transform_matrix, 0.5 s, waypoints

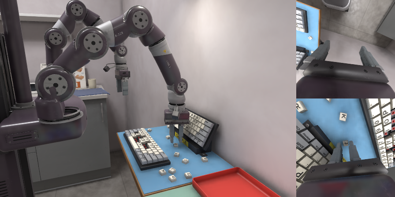R 475 -224 33, 0 0 -100, -90 44 0, 24. L 382 178 177, 0 0 -100, 0 100 0, 94. Base. Camera 67 -816 369, 42 88 -22, 90 -44 -2
right matrix: -0.438 -0.899 -0.003 0.475 -0.899 0.438 0.001 -0.224 0.000 0.003 -1.000 0.033; gripper: 0.024
left matrix: -1.000 0.000 -0.002 0.382 0.000 1.000 0.001 0.178 0.002 0.001 -1.000 0.177; gripper: 0.094
base: 0.000 0.000 0.000

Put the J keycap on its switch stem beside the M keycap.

right matrix: -0.446 -0.895 -0.004 0.474 -0.895 0.446 0.001 -0.224 0.001 0.004 -1.000 0.018
